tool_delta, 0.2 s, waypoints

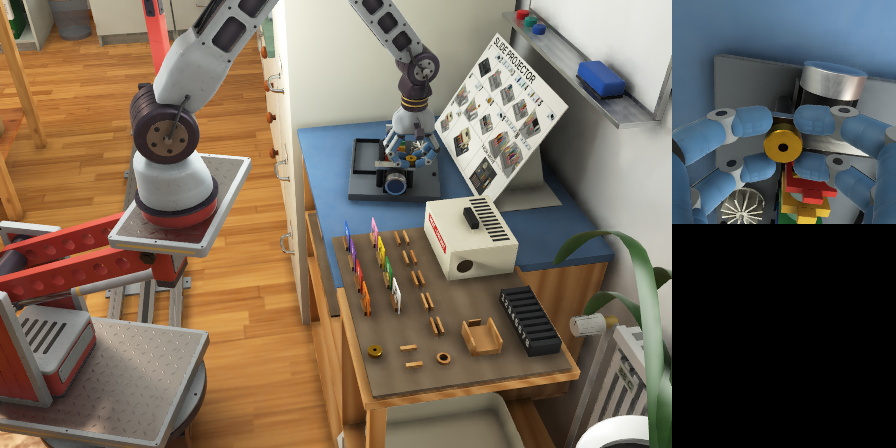R 167 835 1323, 0 100 0, -99 0 -10, 13, tips 18 -14 131, 18 14 131, -18 14 131, -18 -14 131. Base. Camera 924, -1 61 79, 100 1 0

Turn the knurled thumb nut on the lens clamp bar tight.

R500500500500500503497t500502500i500498500m500498500r500502500 B500500500
